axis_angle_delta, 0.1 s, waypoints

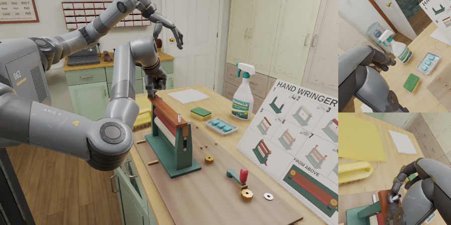R 496 136 200, -2 -2 -100, 49 87 -3, 9, tips 17 27 108, 25 61 110, 6 45 63, -13 42 57. L 569 252 367, 0 0 -100, -100 0 0, 96, tips 17 13 122, 29 -106 123, 6 -107 125, -18 -107 121. Base. Camera 409 -676 503, 16 89 -42, 98 -18 -2

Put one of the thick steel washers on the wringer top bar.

right position: 0.0 0.0 -0.1; rotation: 0.25 -0.97 0.03 0.5; gripper: 0.0; thumb: 0.0 0.2 -0.1; index: 0.0 -0.4 -0.2; middle: 0.0 0.0 0.0; ring: 0.0 0.0 0.0
left position: 0.0 0.0 0.0
base: -0.1 0.0 0.0
